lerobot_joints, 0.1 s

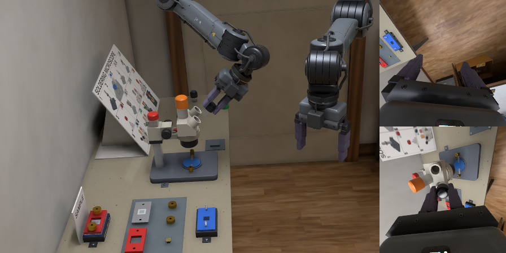R joints 23 14 -87 86 -18 -107 64, 303 -88 235, 38 -57 -73, -41 61 -68, 28. L joints 10 3 12 88 9 -98 -21, 479 360 314, 0 0 -100, 0 100 0, 94. Torso joints 747. Base. Camera 1498 827 1027, -66 -56 -49, -60 79 -10
{"right_j1.pos": 22.7, "right_j2.pos": 14.4, "right_j3.pos": -86.7, "right_j4.pos": 86.0, "right_j5.pos": -17.7, "right_j6.pos": -106.8, "right_j7.pos": 63.8, "right_grip.pos": 30, "left_j1.pos": 9.9, "left_j2.pos": 3.4, "left_j3.pos": 11.6, "left_j4.pos": 87.7, "left_j5.pos": 9.1, "left_j6.pos": -98.2, "left_j7.pos": -21.0, "left_grip.pos": 100, "t1.pos": 746.7, "forward.pos": 0.0, "left.pos": 0.0, "turn_left.pos": 0.0}

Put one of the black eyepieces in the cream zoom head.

{"right_j1.pos": 24.5, "right_j2.pos": 12.5, "right_j3.pos": -86.8, "right_j4.pos": 82.7, "right_j5.pos": -17.9, "right_j6.pos": -107.2, "right_j7.pos": 63.3, "right_grip.pos": 0, "left_j1.pos": 9.9, "left_j2.pos": 3.4, "left_j3.pos": 11.6, "left_j4.pos": 87.7, "left_j5.pos": 9.1, "left_j6.pos": -98.2, "left_j7.pos": -21.1, "left_grip.pos": 100, "t1.pos": 746.7, "forward.pos": 0.0, "left.pos": -0.2, "turn_left.pos": 0.0}
